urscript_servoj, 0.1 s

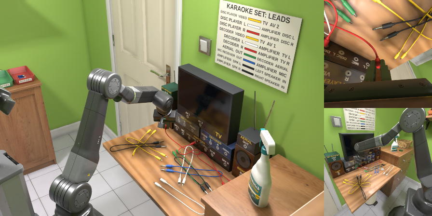R joints -7 40 72 15 46 -34, 692 56 908, 36 23 -90, -54 84 0, 11. Torso joints 365. Base. Camera -393 -850 1822, 66 57 -49, 65 -76 -1
servoj([-0.1222, 0.6963, 1.2576, 0.2658, 0.7969, -0.5913])
rq_move(230)
set_torso([0.365])
set_base([0.000, 0.000, 0.0000])

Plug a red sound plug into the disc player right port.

servoj([-0.1671, 0.6753, 1.3163, 0.0161, 0.7111, -0.0330])
rq_move(254)
set_base([0.000, 0.000, -0.0002])
